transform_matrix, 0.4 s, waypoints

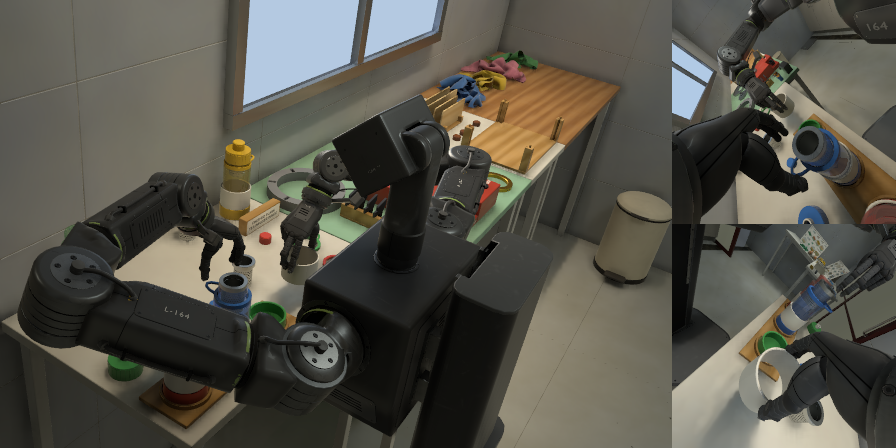R 349 -234 917, 1 -1 -100, 2 100 -1, 71, tips 13 -1 105, 20 85 106, 5 81 105, -8 34 49, -18 33 44. L 369 7 1012, 1 0 -100, 11 99 0, 59, tips 13 -3 105, 20 -75 105, 5 -75 106, -8 -34 50, -18 -34 44. Base. Camera -254 817 1736, 39 -77 -51, -85 -52 13
right matrix: -1.000 0.025 0.006 0.349 0.025 1.000 -0.005 -0.234 -0.006 -0.005 -1.000 0.917; gripper: 0.071; thumb: 0.013 -0.001 0.105; index: 0.020 0.085 0.106; middle: 0.005 0.081 0.105; ring: -0.008 0.034 0.049; little: -0.018 0.033 0.044
left matrix: -0.994 0.106 0.006 0.369 0.106 0.994 0.000 0.007 -0.006 0.001 -1.000 1.012; gripper: 0.059; thumb: 0.013 -0.003 0.105; index: 0.020 -0.075 0.105; middle: 0.005 -0.075 0.106; ring: -0.008 -0.034 0.050; little: -0.018 -0.034 0.044
base: 0.000 0.000 0.000

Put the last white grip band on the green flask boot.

right matrix: -0.998 -0.067 0.003 0.346 -0.067 0.998 -0.004 -0.138 -0.003 -0.004 -1.000 0.902; gripper: 0.056; thumb: 0.013 0.017 0.106; index: 0.020 0.075 0.108; middle: 0.005 0.073 0.105; little: -0.018 0.034 0.043
left matrix: -0.987 0.159 -0.001 0.455 0.159 0.987 0.001 0.037 0.001 0.001 -1.000 0.969; gripper: 0.069; thumb: 0.013 0.001 0.105; index: 0.020 -0.080 0.105; middle: 0.005 -0.080 0.106; ring: -0.008 -0.034 0.053; little: -0.017 -0.033 0.049
